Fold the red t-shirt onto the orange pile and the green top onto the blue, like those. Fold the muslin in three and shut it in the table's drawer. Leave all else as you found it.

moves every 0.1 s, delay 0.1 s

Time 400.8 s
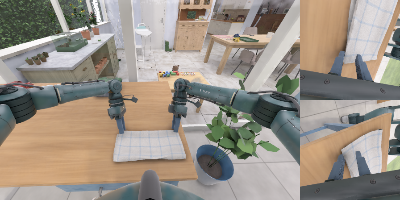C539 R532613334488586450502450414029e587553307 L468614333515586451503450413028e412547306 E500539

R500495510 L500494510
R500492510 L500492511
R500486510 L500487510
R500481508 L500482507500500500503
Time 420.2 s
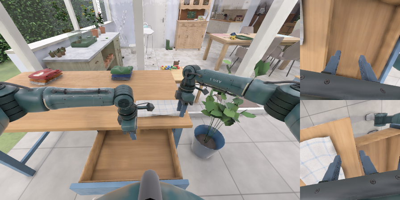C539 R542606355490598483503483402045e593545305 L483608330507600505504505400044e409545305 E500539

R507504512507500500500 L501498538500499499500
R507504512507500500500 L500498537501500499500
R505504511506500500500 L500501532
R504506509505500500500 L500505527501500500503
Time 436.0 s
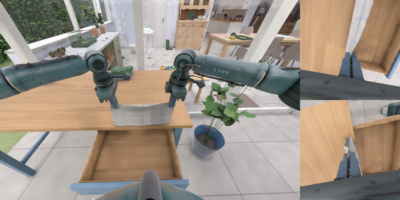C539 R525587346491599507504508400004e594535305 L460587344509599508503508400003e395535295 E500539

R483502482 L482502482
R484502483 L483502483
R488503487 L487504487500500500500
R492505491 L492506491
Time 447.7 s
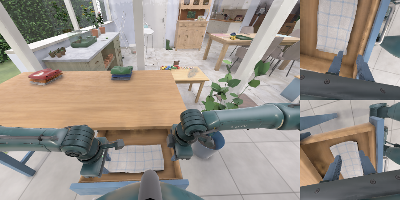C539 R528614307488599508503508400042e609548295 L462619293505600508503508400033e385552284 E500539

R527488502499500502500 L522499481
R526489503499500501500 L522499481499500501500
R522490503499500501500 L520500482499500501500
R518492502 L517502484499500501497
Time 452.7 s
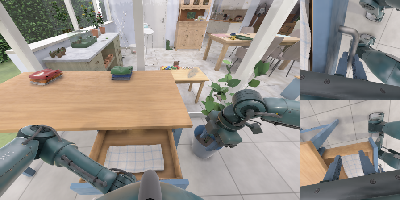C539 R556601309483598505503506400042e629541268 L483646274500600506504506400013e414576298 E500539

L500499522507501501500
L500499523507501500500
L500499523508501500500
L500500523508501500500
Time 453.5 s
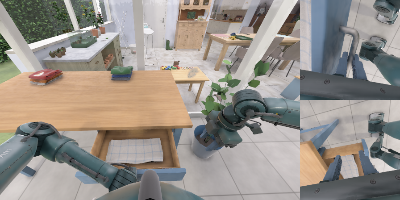C539 R556601309483598505503506400042e629541268 L483646286499598519504519402013e414574299 E500539

L500499524508501500500
L500499523508501500500
L500499523508501500500
L500499524508501500500e500493504
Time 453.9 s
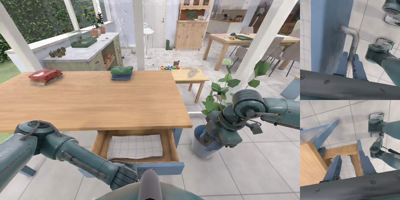C539 R556601309483598505503505400042e629541268 L482646292499596526504526404013e414573299 E500539

L500499524508501500500
L500500525509501500500
L500500525509501500500
L500499526509501500500
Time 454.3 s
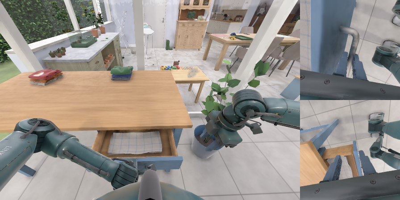C539 R556601309483598505503506400042e629541268 L482645298498594535504535406013e414572300 E500539

L500499527508501500500
L500499527508501500500
L500499527509501500500
L500499526509501500500
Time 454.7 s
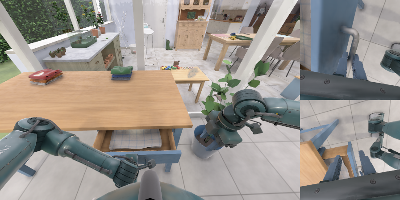C539 R556601309483598505503506400042e629541268 L482645306498591542503542409013e414571301 E500539

L500499526509501500500
L500498526509501500500e502495503
L500498526509501500500
L500498527509501500500
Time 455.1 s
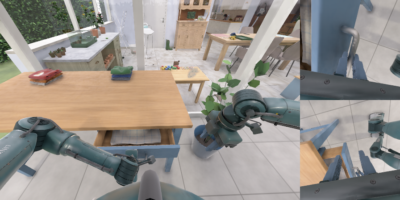C539 R556601309483598505503506400042e629541268 L482646313498586551503551414013e415570301 E500539

L500498526508501500500
L500498526508501500500
L500497526509500501500
L500497524508500501500
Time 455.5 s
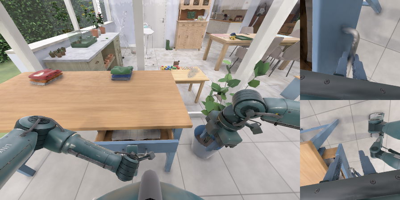C539 R556601309483598505503506400042e629541268 L481645321498582558503558418013e415570301 E500539

L500497522506501500500
L501497521506501500500
L500497521506501500500
L501497520506500500500
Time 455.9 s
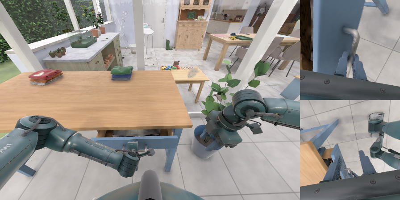C539 R556601309483598505503505400042e630541268 L481645326498578563503563422013e415570301 E500539

L500497520506500500500e504495504
L501497520506501500500e504495504
L501497521506501500500
L501497520506501500500
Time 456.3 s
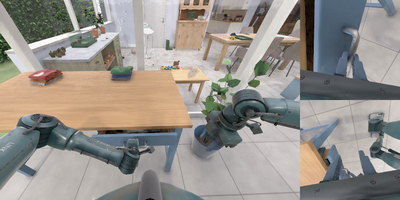C539 R556601309483598505503505400042e629541268 L481645331498575566503567425013e416569302 E500539

L501497519505500500500
L501497518504500500500
L501497516
L501497515
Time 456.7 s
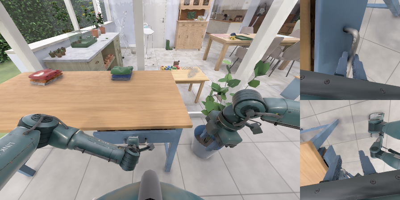C539 R556601309483598505503506400042e629541268 L481645335498572569503569428013e417569302 E500539

L501497514
L501497512
L501497510
hold
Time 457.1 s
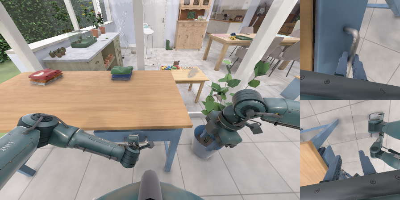C539 R556601309483598505503506400042e629541268 L481645337498572569503569428013e417569303 E500539

hold
L501497511
L501497513
L501497514
L501497514
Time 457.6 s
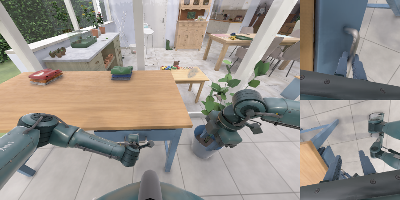C539 R556601309483598505503506400042e629541268 L481645339498572569503569428013e417569303 E500539

L501497514
L501497514
L501497513
L501497513
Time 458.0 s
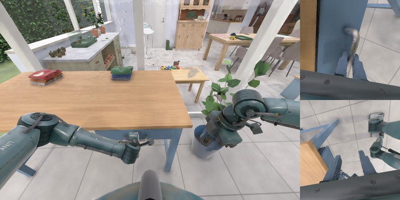C539 R556601309483598505503506400042e629541268 L481645341498572569503569428013e417568303 E500539

hold
hold
L501498508503501500504
L500499504503501500514
L500499502
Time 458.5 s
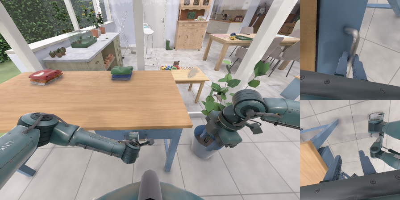C539 R556601309483598505503505400042e629541268 L481645341498571570502570429017e417569303 E500539

L500500497501500500506
L500496495
L500493493
L500490491
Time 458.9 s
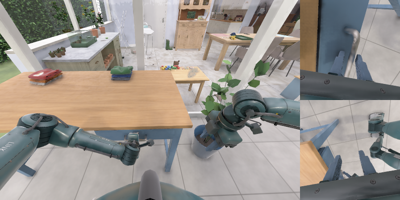C539 R556601309483598505503505400042e629541268 L481644339498571571503571429028e416569302 E500539

L501489489e499494502
L501488488
L500488488500500501503
L500488488
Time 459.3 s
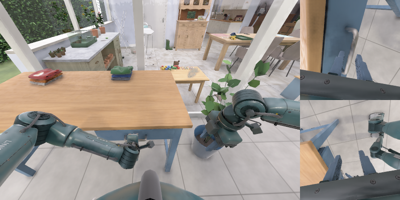C539 R556601309483598505503505400042e629541268 L481639335498571571502571430028e415567303 E500539

L500489489
L500493493
hold
hold
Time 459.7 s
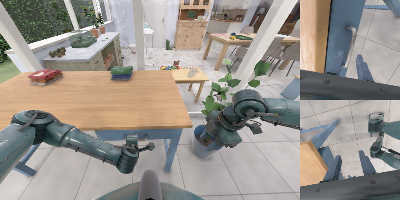C539 R556601309483598505503505400042e629541268 L481635331498570571502571430031e415566303 E500539

hold
R500500500500500501507 L494493494495501498507
R500500500500500501513 L487486488491501497515
R500499500500500500500 L484482486489501498500
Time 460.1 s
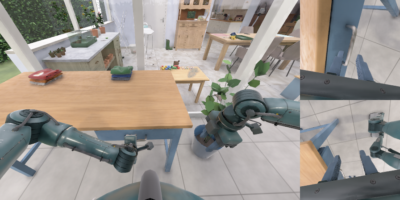C539 R556601309482598505503505400055e630541268 L478632328500575566503566425040e410563301 E500539

R500500500500500499507 L485482486489502498514
R500500500 L485482486490502497500
R500500500500500500507 L485482486490501497508e476478489
L485482486489501498500
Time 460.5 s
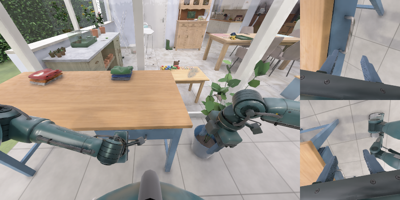C539 R556601309483598505503505400069e630541268 L472624322504584553504553415062e399554297 E500539

R500500500500500500506 L485482486489502498508
L485482485489502498500
R500500500500500500509 L484481486490501497510
R500500500 L482482489490501497500
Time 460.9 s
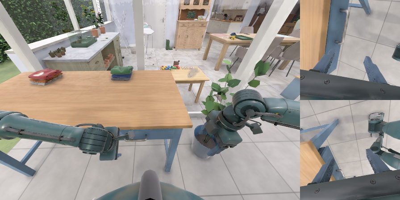C539 R556601309483598505503505400084e629541268 L465616316509592539503539408079e388545289 E500539

R500500500500500500509 L480483492490501498511
L479483493490501498500
R500500500500500500509 L479484493490500498511
L479484493490500497500
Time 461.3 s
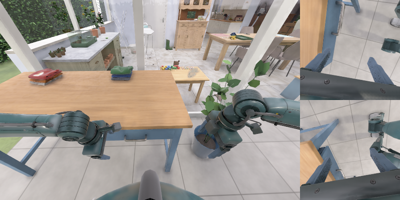C539 R556601309483598505503505400101e629541268 L456609312513596525504525403098e379539278 E500539

R500500500500500500509 L478483493490501498512
L478483493490501498500
L480484494491500498500
L488490496494500499500
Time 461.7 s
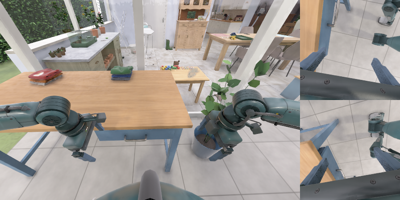C539 R556601309483598505503505400110e629541268 L447601309517598511503510401110e373537267 E500539

L496497498
L500500500500500500500
L500501500
hold
hold
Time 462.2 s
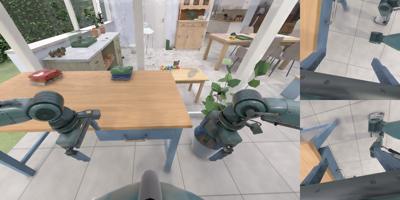C539 R556601309483598505503505400110e629541268 L446600309517598509503509400110e373537266 E500539

hold
hold
hold
hold
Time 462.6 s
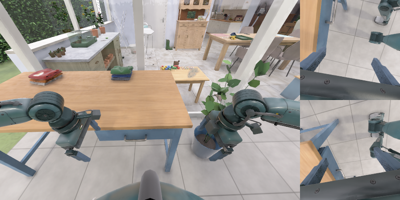C539 R556601309483598505503505400110e629541268 L446600309517598509503509400110e373537266 E500539

hold
hold
hold
hold
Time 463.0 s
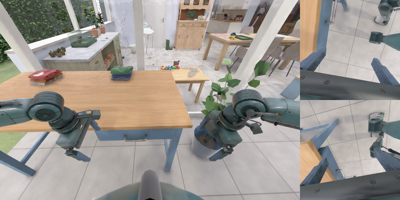C539 R556601309483598505503505400110e629541268 L446600309517598509503509400110e373537266 E500539

done
